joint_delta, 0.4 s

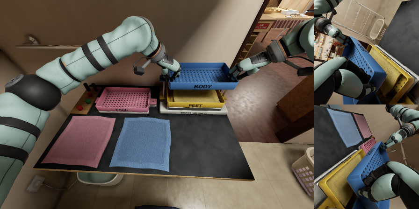R joints 75 69 -31 81 138 -98 -39, 618 -275 193, 31 2 -95, -2 100 1, 0, tips 14 37 104, 18 45 105, 5 46 105. L joints 99 40 -55 83 111 -79 -10, 611 -22 192, 31 2 -95, -2 100 1, 0, tips 14 -34 104, 18 -43 106, 7 -44 104. Torso joints 129. Base. Head 3 32. Camera 233 3 469, 66 5 -75, 5 -100 -2

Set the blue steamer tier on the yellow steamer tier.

R440487512517458545461500t506534478i497476487m499486492 L452493492516450537485500t506466478i496528483m497511494 B500500500 E500499
